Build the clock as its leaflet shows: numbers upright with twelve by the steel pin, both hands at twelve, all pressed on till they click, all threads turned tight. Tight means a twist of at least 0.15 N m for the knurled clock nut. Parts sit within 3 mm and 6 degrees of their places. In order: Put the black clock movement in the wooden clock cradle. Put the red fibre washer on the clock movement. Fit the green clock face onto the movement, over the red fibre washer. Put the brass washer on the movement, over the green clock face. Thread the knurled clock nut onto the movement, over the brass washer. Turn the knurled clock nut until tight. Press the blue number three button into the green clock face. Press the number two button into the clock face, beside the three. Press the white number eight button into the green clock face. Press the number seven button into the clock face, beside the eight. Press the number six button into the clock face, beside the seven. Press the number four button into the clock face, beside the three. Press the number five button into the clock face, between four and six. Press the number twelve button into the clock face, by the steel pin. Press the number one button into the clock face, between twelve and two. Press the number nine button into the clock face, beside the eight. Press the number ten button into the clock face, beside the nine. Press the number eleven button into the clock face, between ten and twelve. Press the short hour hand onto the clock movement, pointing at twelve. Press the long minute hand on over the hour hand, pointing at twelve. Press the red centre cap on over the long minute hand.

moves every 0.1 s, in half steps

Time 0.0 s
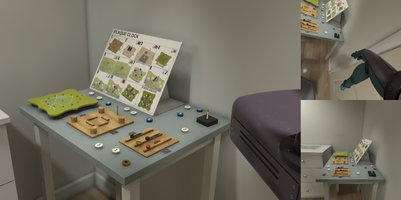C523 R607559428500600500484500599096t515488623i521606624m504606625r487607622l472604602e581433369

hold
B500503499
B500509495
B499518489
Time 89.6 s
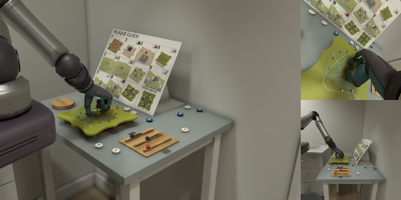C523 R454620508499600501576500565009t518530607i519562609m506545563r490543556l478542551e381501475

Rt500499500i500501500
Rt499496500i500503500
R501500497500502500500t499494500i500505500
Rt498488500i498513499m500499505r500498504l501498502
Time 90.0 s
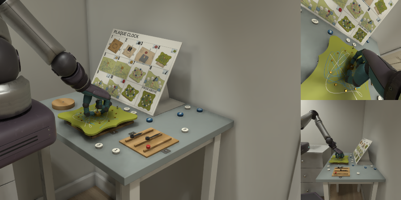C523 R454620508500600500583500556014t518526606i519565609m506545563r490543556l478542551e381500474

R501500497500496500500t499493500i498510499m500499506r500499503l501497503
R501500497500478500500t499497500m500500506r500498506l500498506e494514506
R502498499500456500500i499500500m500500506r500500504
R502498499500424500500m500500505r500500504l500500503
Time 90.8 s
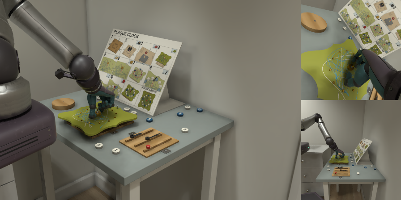C523 R454620508500600499524501597025t516519607i516574608m506544574r490541565l479539559e387508482

R499498498501370502500r500499501e589548550
R499498498502368504500
R499498498502368504500e575550537
R498498496502368504500
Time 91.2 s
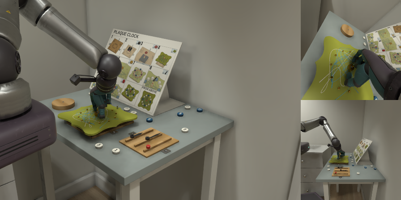C523 R454620509501600500459501591025t516519607i516574608m506544574r490540566l479539559e401516490

R498498496501370502500
R500498496499370503500e532550521
R500500496498368501500
R501500497498368501500
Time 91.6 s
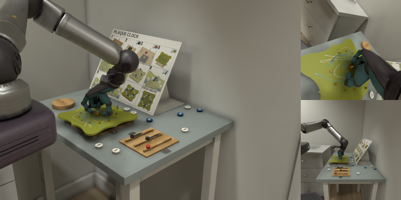C523 R453620508500600500405500530025t516519607i516574608m506544574r490540566l479539559e407523493

R499498498501370502500
R498498496499370503500e490518503
R498498496498370501500
R498498496500370500500
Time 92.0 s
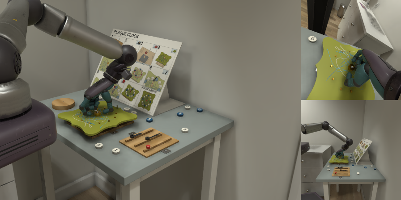C523 R453620508500600500410500456025t516519607i516574608m506544574r490540566l479539559e405528494

R499498498500370500500
R500498496500370500500
R500500496500370500500e409516479
R500500496500370500500e395520471
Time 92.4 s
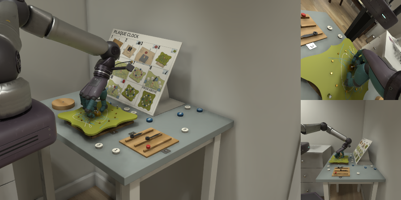C523 R453620508499600500464500407025t516519607i516574608m506544574r490540566l479539559e394530492

R500498496500370500500t501504500i501496500
R503498496500370500500
R503498496501374497500
R503498496501390497500t500500499i500499499
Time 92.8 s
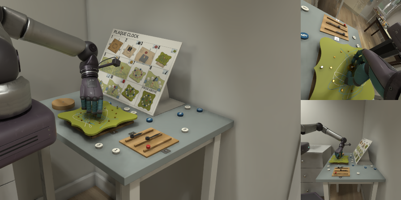C523 R453620508499600500537500407019t517523607i517570608m506544574r490540566l479539559e377530485

R501496497501414497500t500502499i500496498m500500499r500500499l500500499
R501498497502446499500t500499500i500498500m500499500r499500500l501500500
Rt500503499i501495499m500500498r500500499l500500499
Rt500500501i500502501m500500501r500500501l500500501
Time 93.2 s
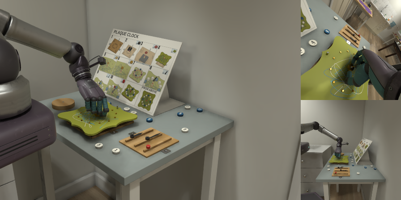C523 R453620508499600500569500427017t517523606i517568607m506543574r490540565l479539559e369527480

hold
hold
hold
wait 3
R500498496499500498500
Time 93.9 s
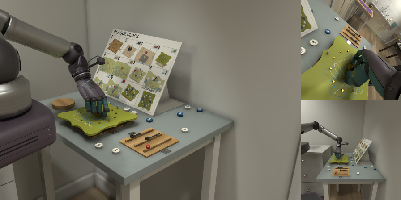C523 R453620508499600500570500429018t517524607i517570608m506543575r490540566l478539560e368527479

Rt500505500i500495500
hold
R501498497i500495500
Rt500499500i501495500
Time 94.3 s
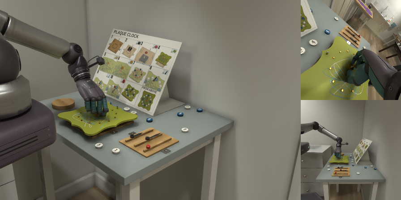C523 R453620507500600500570500429011t517528607i517565608m506543574r490540566l478539560e368528479

Rt500497499i501495500
Ri501495500
R501498497500504500500i500497500
R501498497500520500500t500504499i500498498m500500499r500500499l501500499
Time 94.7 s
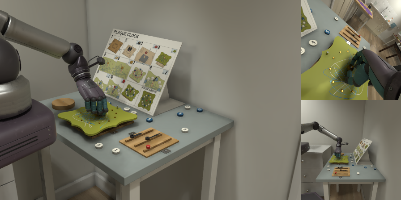C523 R453620507500600499570499428012t517525606i518560608m506543574r490540566l478539560e368528479

R499498498500542500500t501508498i501495496m500500497r500500497l501500497
R499500498500572500500t501510497i501492495
R499500498500596500500m500500497r500500497l501500497
R502500499500612500500t501508497i502489495m500500497r500500497l501501497
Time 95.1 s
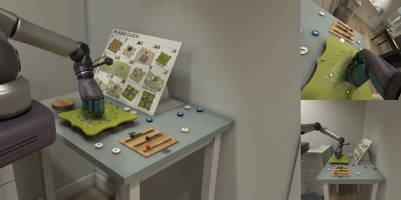C523 R453620507500600500549500413009t517529606i518561608m506543572r490540563l479539557e375530484

R502500499500620500500i502490495m500500497r500500497
R502500499500622500500m500500497r500500497l500500498
R502502499501622502500m500500497r500500497l500500498
R502502499501622502500e588504527
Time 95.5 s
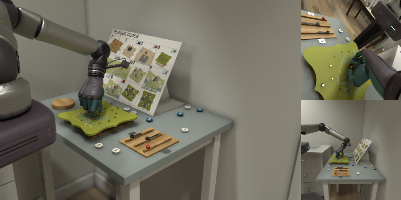C523 R453620508501600500475500403008t517530607i518562608m506544567r490540559l479539554e390531491

R504502498501622502500m500500497r500501498l500501498
R504502498500622500500
R504502498500622500500
R505502497500622500500t501507496m500501498r499501499l500501499
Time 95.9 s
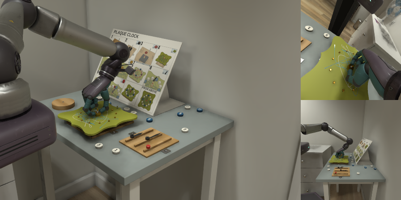C523 R453620508501600500424500435008t517530607i518562608m506544565r490541557l479540552e402530494

R505502497501622502500
R504502495501624502500
R504502495502624499500i502489495r500501499e514466492
R504502495502624499500
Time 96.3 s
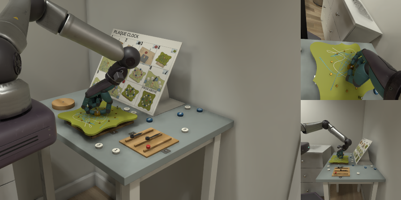C523 R453620509500600500400500498008t517530607i518562608m506545563r490542557l478541551e408524493

R504502495500622500500
R504502495500622500500e481460485
R504502495500622500500
R503502494499622498500e452460478
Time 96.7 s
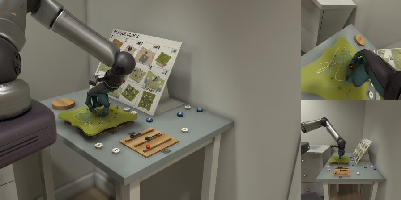C523 R454620509500600500428500570008t518530607i518562608m506545563r490542556l478541551e406517491

R503502494499622498500
R502502492499622498500e430462468
R502502492502624499500
R502502492501624497500e412464455
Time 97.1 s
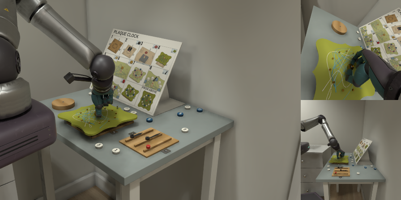C523 R454620509500600500489500599008t518530607i518562608m506545563r490542556l478541551e396510486

R502502492499624498500
R500502491499622498500e416466446
R500502491500620500500e432464446
R498502492500602500500e454470457
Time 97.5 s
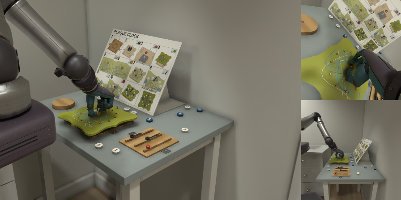C523 R454620508500600500556500583008t518530607i518562608m506545563r490542556l478541551e383504478

R499502494500582500500t500505498i501492497r500501500
R499502494499552498500t500502499i500497499r500501500
Rt500499500i500501500r500499500
Rt500496501i500503500r500499500
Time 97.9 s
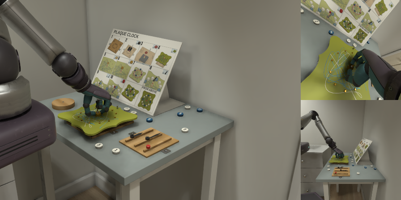C523 R454620508500600500582500557009t518530607i518562608m506545563r490543556l478541551e380500474

Rt500494501i500505500
Rt498488500i498513499m500499505r500500503l500500503
R501498497500496500500t499493499i499510499m500500506r500499504l500499503
R501498497500480500500m500500507r500499507l501498506
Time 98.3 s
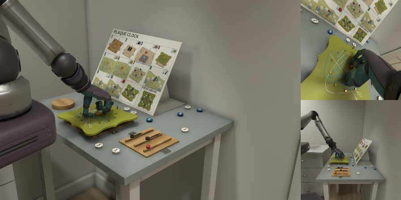C523 R454620508500600500582500557025t516519607i517574608m506544567r490541559l478541553e380501474

R502498499500456500500m500500506
R502498499500424500500i500499500m500499505r500499504l500500503e515530528
R502498499500396500500m500500503r500500502l500500502
R500498500501378502500r500500502e559546554
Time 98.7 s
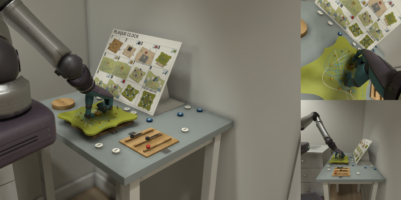C523 R454620508501600500563500577025t517519606i517574607m506543573r490540564l478540558e382504477

R499500498501372502500
R499500498499370503500l500500501e587546555
R499498498499370503500
R499498498499368503500e585546543
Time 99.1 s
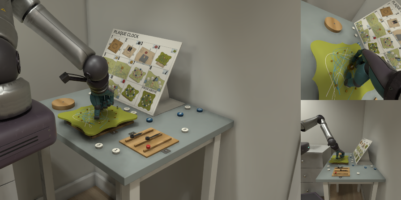C523 R454620509501600499486501599025t517519606i517574607m506544574r490540566l478539559e395512486

R498498496500368504500
R498498496502368504500e560550531
R498498496502370504500
R500498496499370503500
